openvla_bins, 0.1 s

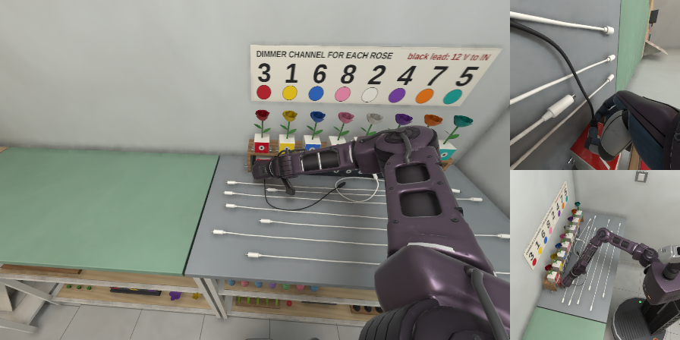R 36 15 740, 18 2 98, -98 12 18, 2, tips 14 29 91, 15 49 93, 6 37 53, -8 36 47, -18 35 43. Base. Camera 542, 0 -73 -68

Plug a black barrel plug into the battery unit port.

128 128 128 128 128 128 2 128 126 129 128 130 129 128 128 128 128 128 128 128 128 128 128 128 128
